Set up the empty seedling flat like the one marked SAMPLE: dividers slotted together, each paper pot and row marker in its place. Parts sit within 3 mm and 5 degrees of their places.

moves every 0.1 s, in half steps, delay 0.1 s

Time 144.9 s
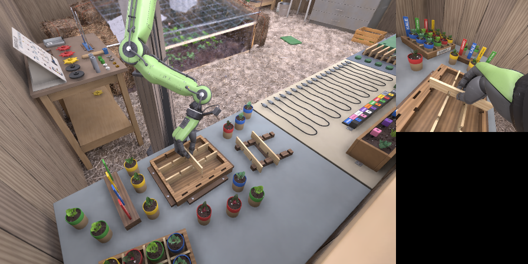C543 R488644371511596476417496444001t515538625i524554625m506555625r490543556e442571428

R500508500501502497500
R500508500
R500508500503500501500
R500508500
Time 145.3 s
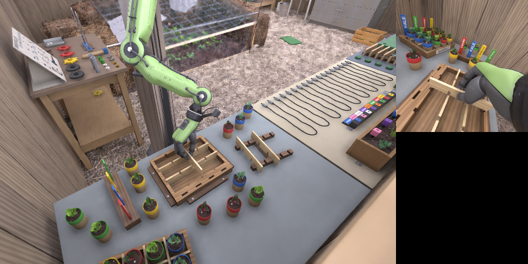C543 R488646371512596476416497445001t515538625i524554625m506555625r490543556e443572428

R500508500504500502500
R497510499
R497508499
R501504502
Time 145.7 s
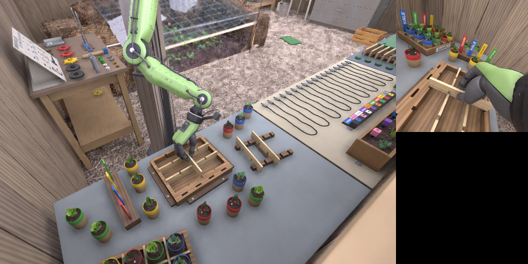C543 R487648371510597478416497445001t515538625i524554625m506555625r490543556e445573428

R504502502502500499500
R506502501
R504502500
R503504498
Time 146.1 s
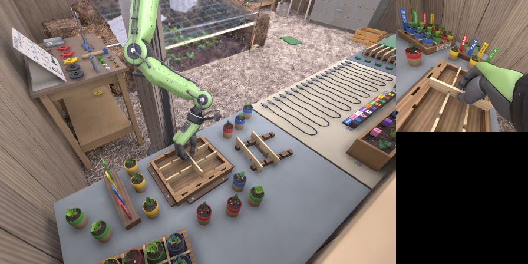C543 R488649371511597479416497445001t515538625i524554625m506555625r490543556e445573429

R501504497
R498502497
R498504497
R498504497
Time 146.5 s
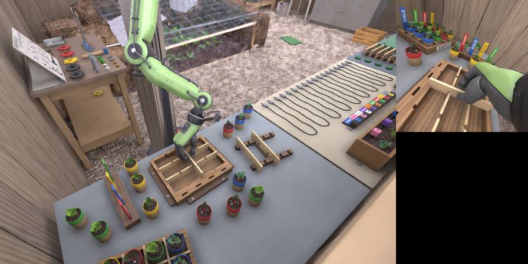C543 R488649371511597479416498445001t515538625i524554625m506555625r490543556e446573429

R499502498499500498500
R499502503498500497500
hold
hold
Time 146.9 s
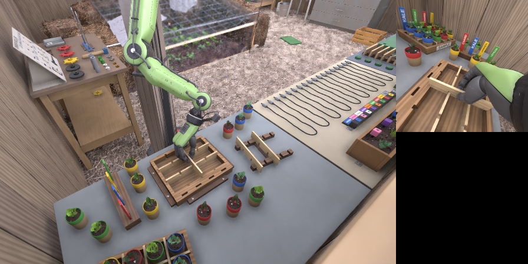C543 R488650371512597479416499445001t515538625i524554625m506555625r490543556e445573429

hold
hold
Ri499495498m500493496
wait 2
R498502501499500498500
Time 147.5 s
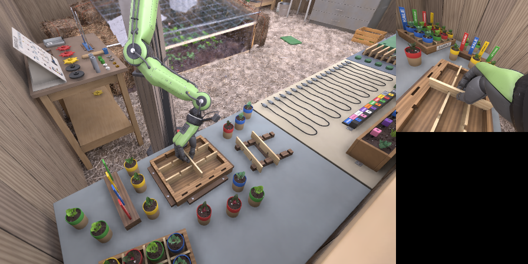C543 R488650371512597479416499445001t515538625i524554625m507555625r490543556e445573429

R499504503500498496500
hold
R500502500
R502502499
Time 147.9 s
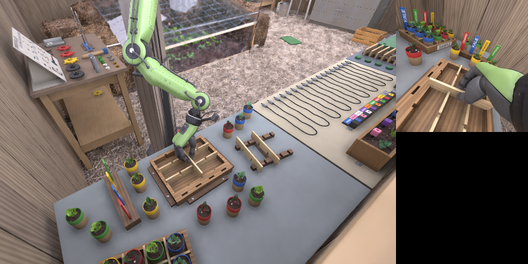C543 R488651371514597478417500444001t515538625i524555625m507555625r490543556e444573429

R501502502
R499502503
R497502502
R498504501
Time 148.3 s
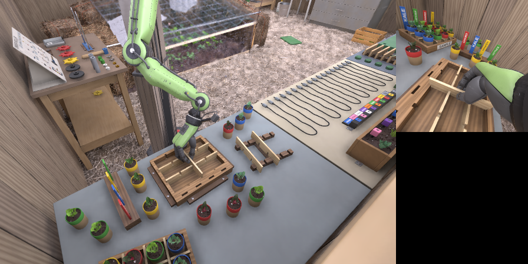C543 R488651371515597479417500444001t515538625i524555625m507555625r490543556e444573429

R500504500
Rt502514495
hold
R500500500
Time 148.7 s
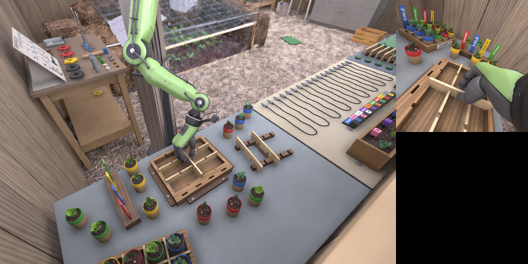C543 R488652371515597479417500444001t515538625i524555625m507555625r490543556e444573429

hold
hold
R500508500e501506502
R500518500e500516500
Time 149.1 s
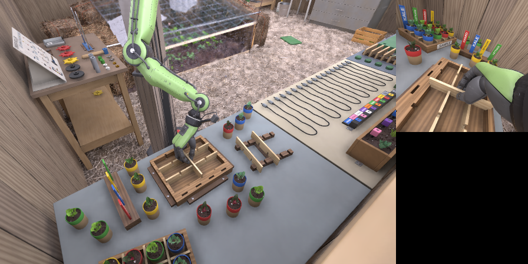C543 R488652371515597479417500444001t515539624i524555625m507555625r490543556e444574429

R501520502e501518502
hold
R500502500
hold
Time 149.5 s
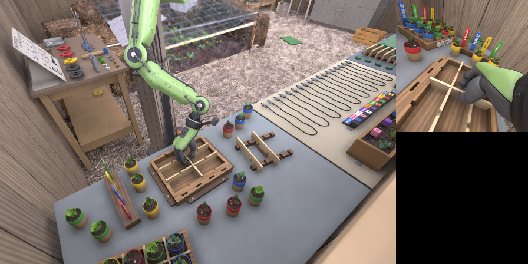C543 R488655371515597479417501444001t515539624i524555625m507555625r490543556e445577429

hold
R500500500t502511497i499496499m499494498
R500498500t501504499i500498500m500498499
R500492500497500499500t500499500i500501500m500501500
R501486502496500498500t500498500i500502500m500502500
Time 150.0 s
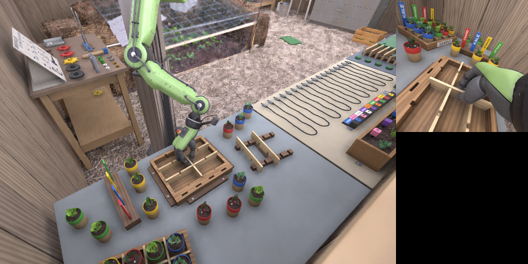C543 R488655371515597479417500444003t516538625i524555625m507556626r490543556e444577429

R499482503495500496500t500497500i500503500m500503500
R499476503493498497500t500496500i500504500m500504500
R500462496492504498500t500490500i500510500m500510500r500498504
R502450485489512502500r500499505
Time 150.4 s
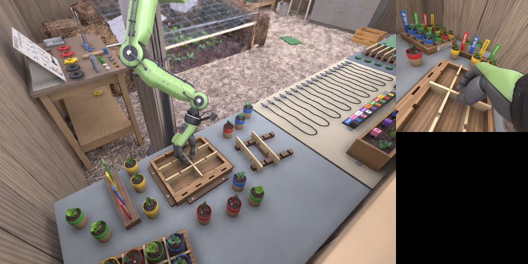C543 R487650371517595475417500444011t515534625i524559625m507560625r490543556e441575429

R504446472489520505500r500499505
R504450465490524506500r500499506
R503460470491522505500r500499505
R502470480493516504500
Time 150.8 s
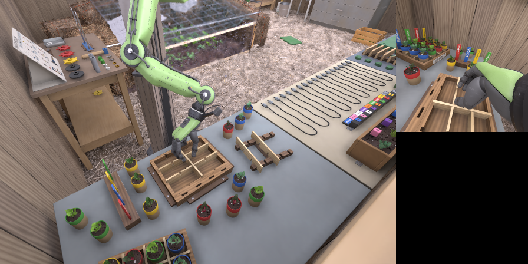C543 R488639365509593465410493457026t515526625i524567625m507567626r490541563e444573424

R499484491
Rr500500501
hold
hold
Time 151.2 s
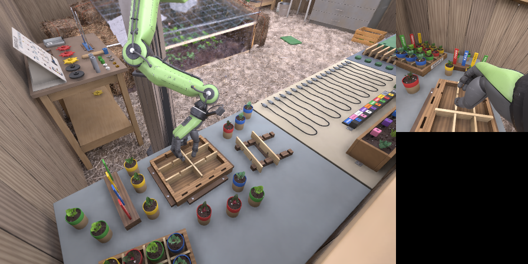C543 R488636363506593463408491462026t515526625i524567625m507567626r490540566e446572423

B500500501
B500500509
B500500524
B500500541
R505498501 B500500554
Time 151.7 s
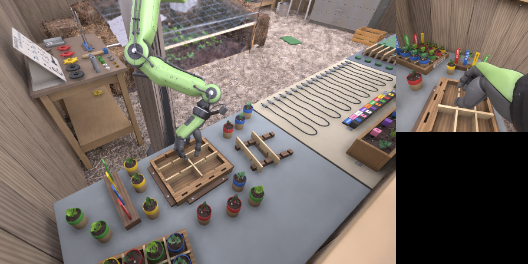C543 R492636364508593463409491459026t515526625i524567625m507567626r490540566e449572422

B500500563
R503500501500500500500 B500500567
B500500567
B500500562
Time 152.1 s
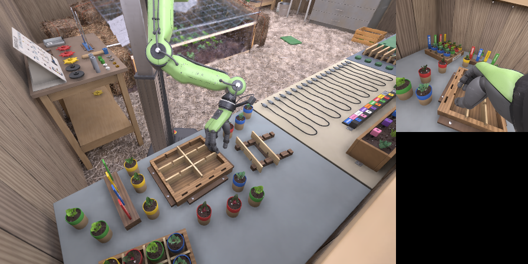C543 R521636373514593465418491444026t515526625i524567625m507567626r490540566e468572423

B500500553
B500500540
R498500500 B500500525
hold
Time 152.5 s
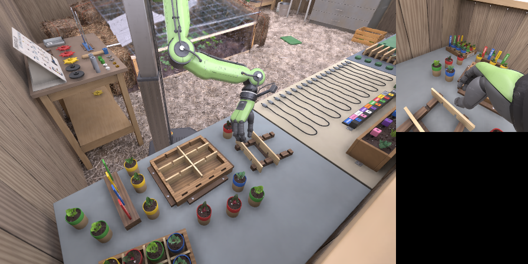C543 R545636386520593468428491431026t515526625i524567625m507567626r490540566e484572426

R496500499
hold
hold
hold
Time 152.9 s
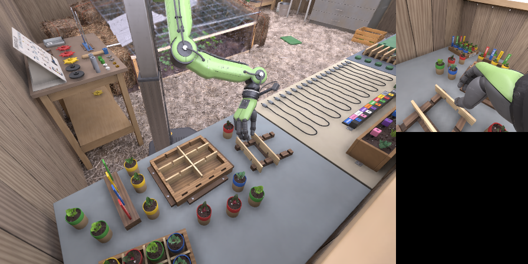C543 R546636387520593468429491430026t515526625i524567625m507567626r490540566e485572426

R502506498500506500500
R503514495502514500500
R507526491504526499500
R510534486504534499500
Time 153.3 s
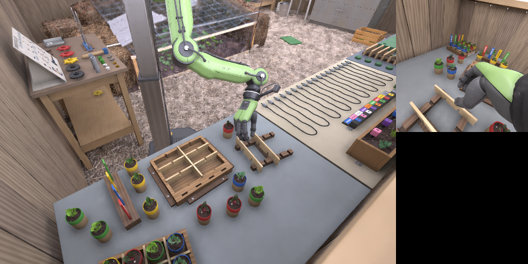C543 R547638386519593468426492433026t515526625i524567625m507567626r490540566e487573428

R510536486504536497500
R508532489504532497500
R505522493502524498500
R501512496502514498500
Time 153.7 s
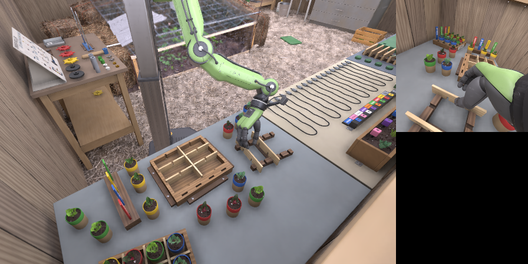C543 R548645383511594466411494454026t515526625i524567625m507567626r490540566e501574434

hold
hold
R500500500
hold
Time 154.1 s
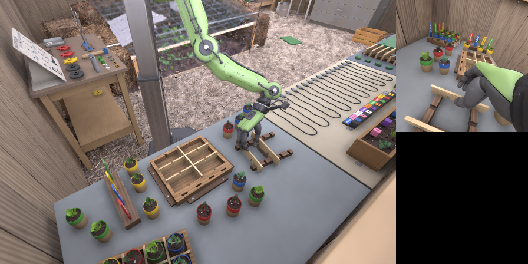C543 R548647383510594466409495459026t515526625i524567625m507567626r490540566e505574435

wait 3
R498506498t500503499m499499499
R495514497502500502500t500511497i499496499m499495498r500500499
R497524496507500503500t500504500i500497500m500496500r500499500
R500528498509500503500t500506499i499497500m500498500r500500499
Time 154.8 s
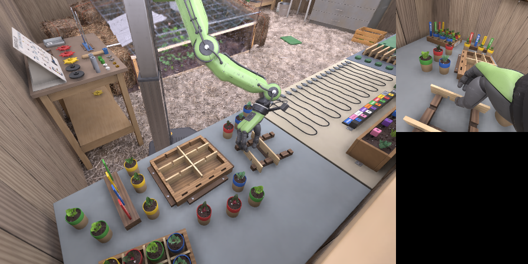C543 R548649382510594467409495459021t515530624i524566625m506566625r490540566e506574435

R502524500509500503500t501515495i499492498m500493497r500500497
R502518500508500501500t500501500i500499500m500499500r500500501
R500510500504500501500t501506498i500496499m500495499r500500499
Rt500505498i500497499m500496499r500500497
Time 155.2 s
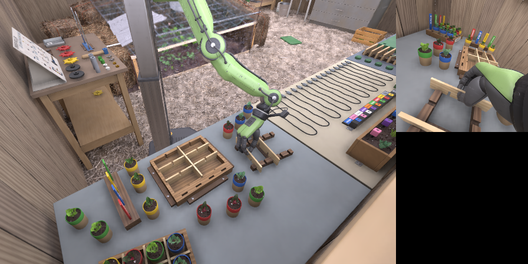C543 R548654382508596473409496459004t516541621i523560624m506560623r490540564e512572437

Rt499493502i500501501m500502501r500500501
Rt499490503i500503501m500504502
Rt499488503i500503501m500505502
Rt500496501m500502501
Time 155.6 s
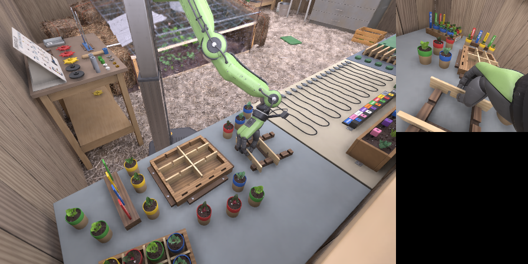C543 R548654382508596474409497459011t515535623i523561625m506561625r490540565e513572437

hold
Rt500506500i500497500m500496500
Ri500496500m500494500
Rt500505500i500496500
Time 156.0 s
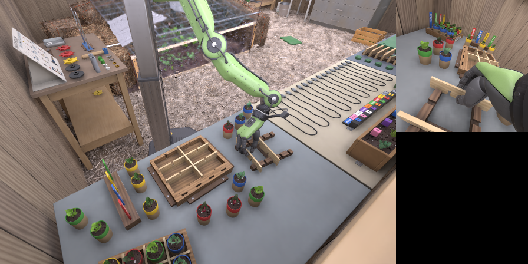C543 R548654382508596474409497459013t515533624i523561625m506561626r490540566e513572437

Rt500505500i500496500m500494500
Rt500504500i500496500m500494500
Rt500505500i500495500m500494500
Rt500500499i500495500m500500499
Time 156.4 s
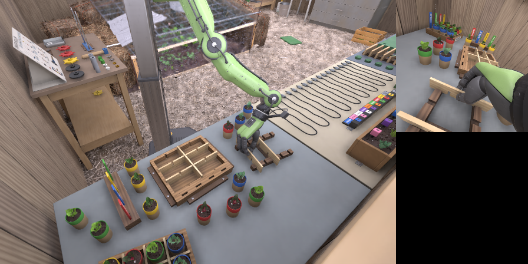C543 R548654382508596474409496459004t515537625i523556625m506555626r490540566e513572437

Rt500500499
Rt501508498i500498499m500495498
Rt501514496i499497498m499492497r500500497
Rt502517495i499495498m499491497
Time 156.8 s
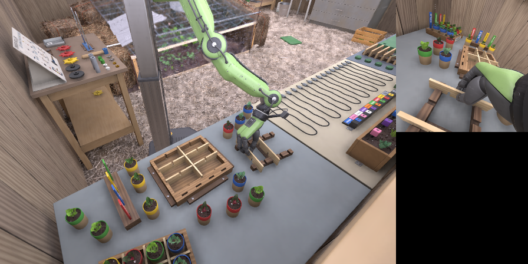C543 R548654382508596474409496459002t515537625i524554626m507554626r490540566e513572437

R500494502i498494498r500500497
R502486502498502502500r500500497
R502476500496502503500r500500497
R502470500496500503500i499494497r500500497
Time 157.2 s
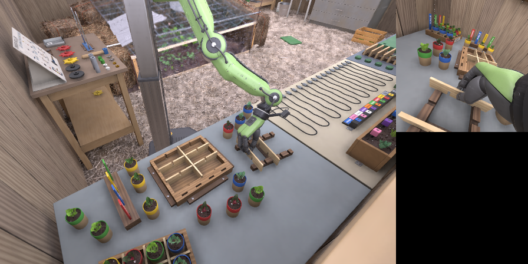C543 R548652382507596473409495460001t515538625i523554626m506554626r490540562e513572437

R506470509496494503500
R514468522498486502500r500501497
R518462536500478500500
R520454545500472500500
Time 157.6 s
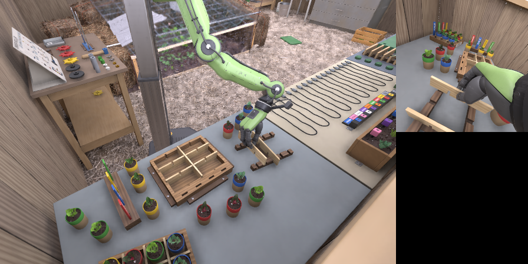C543 R550645385507596472412493453001t515538625i524555625m506554626r490541558e507573435

R511450545500472502500t501514495r500501499
R502448540501474504500
R498458527501480506500
R498474514501486508500m500491495r500501499
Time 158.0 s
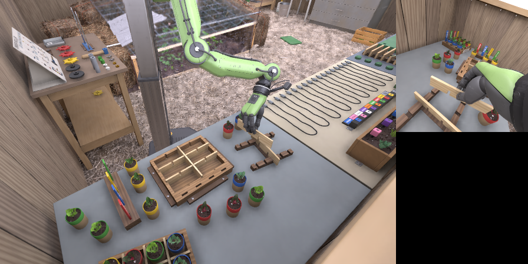C543 R552634394511596474423492437001t515538625i524555625m506554626r490542557e496575432

R499488508503492506500
hold
hold
R500500500500500500500
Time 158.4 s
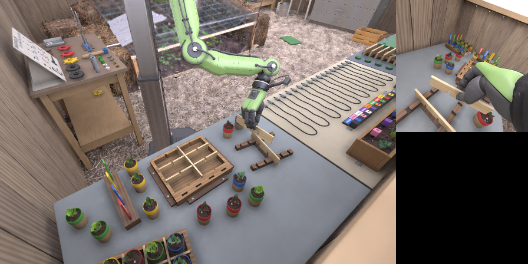C543 R552632396509596475427490433001t516538625i524555625m508553626r490543556e494574431

B500500499
B500500490
B500500473
R498500498 B500500455
B500500443
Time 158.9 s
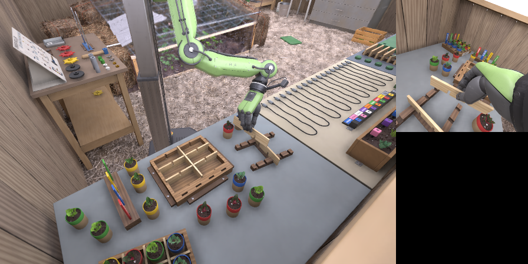C543 R546632391508596475423489437001t516538625i524555625m508553626r490543556e491574430

B500500438
R498500501 B500500439
B500500447
B500500462
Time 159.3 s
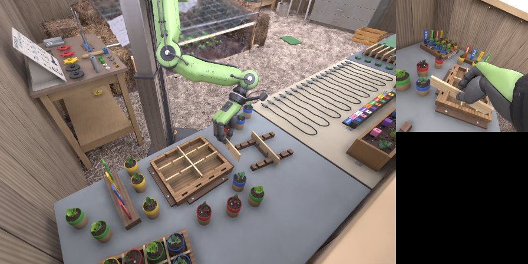C543 R519632377503596474413490452001t516538625i524555625m508553626r490543556e474574425

B500500481
R503498501
hold
hold
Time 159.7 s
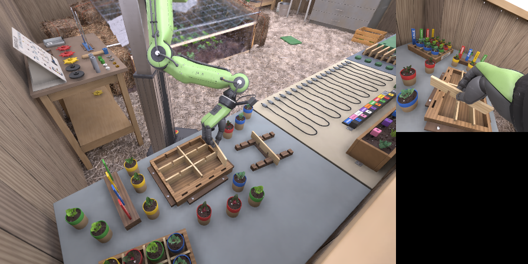C543 R512632374502596474411490456001t516538625i524555625m508553626r490543556e467574424

Ri499495498
hold
hold
hold
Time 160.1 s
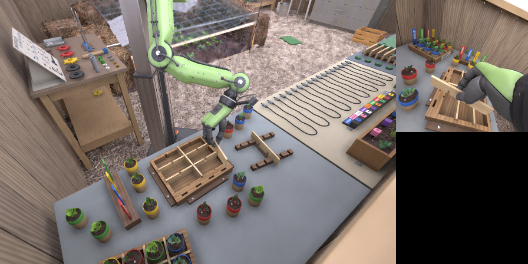C543 R512632374502596473411490456001t516538625i524555625m508553626r490543556e467574424

R501500502
R496506506500494500500
R490516511502488499500
R479524517502482499500
